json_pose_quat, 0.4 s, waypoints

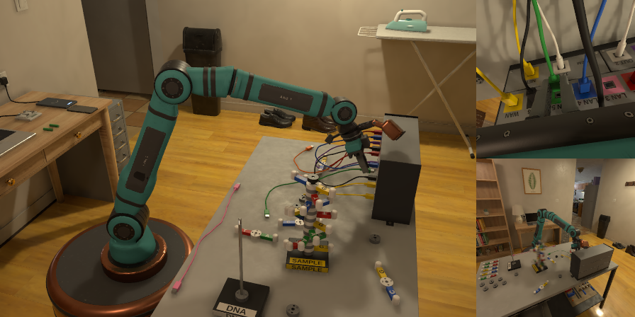R 895 227 122, 44 0 -90, -1 100 -1, 15. Base. Camera 917 -1151 897, -29 82 -49, 95 32 -2
{"arm": {"position": [0.895, 0.227, 0.122], "rotation": [0.224, -0.005, 0.975, -0.002], "gripper": 0.015}, "base": [0.000, 0.000, 0.000]}

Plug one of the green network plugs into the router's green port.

{"arm": {"position": [0.900, 0.227, 0.122], "rotation": [0.225, -0.004, 0.974, 0.001], "gripper": 0.000}}
